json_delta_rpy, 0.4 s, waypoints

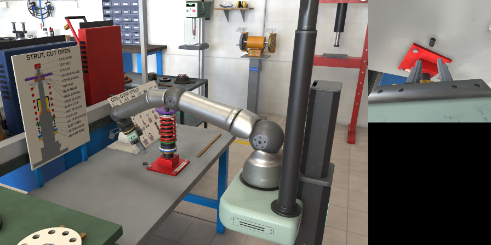R 664 -177 807, -37 -30 -88, 63 -77 0, 33. Base. Camera -179 1057 1483, 42 -84 -34, -89 -45 -1

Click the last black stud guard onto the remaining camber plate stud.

{"arm": {"position": {"x": 8.6, "y": -8.5, "z": -51.1}, "rotation": {"roll": 1.8, "pitch": -2.6, "yaw": -3.4}}, "base": {"forward": 0.0, "left": -0.1, "turn_left": 0.0}}
